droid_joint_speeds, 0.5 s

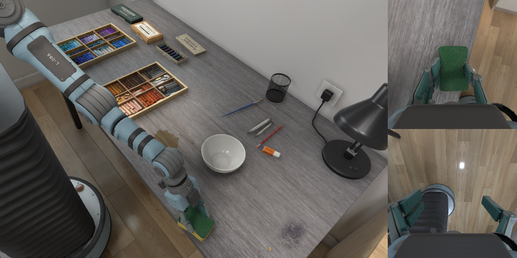R joints 34 0 81 0 -115 0, 454 -212 841, 0 0 -100, 0 -100 0, 120. L joints 44 17 37 11 -58 1, 575 381 776, 41 11 -91, 25 -97 0, 50. Torso joints 357. Camera 794 138 1567, -47 44 -76, 64 76 5

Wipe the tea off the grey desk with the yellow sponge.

[0.00, 0.00, -0.01, 0.00, 0.00, 0.00, 0.00, -0.18, 0.06, 0.53, 0.05, -0.35, 0.08, 0.60, 0.000]
